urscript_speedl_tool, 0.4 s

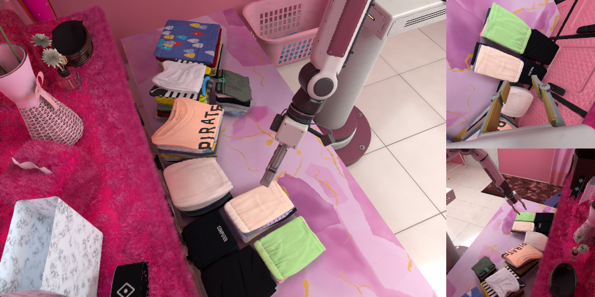R 97 748 387, -34 85 -39, -31 -50 -81, 57. Camera 1019, -3 85 53, 100 4 0

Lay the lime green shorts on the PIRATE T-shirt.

speedl(in_tool([0.199, -0.031, 0.081, -0.13, -0.21, 0.56]), a=5)
rq_move(154)
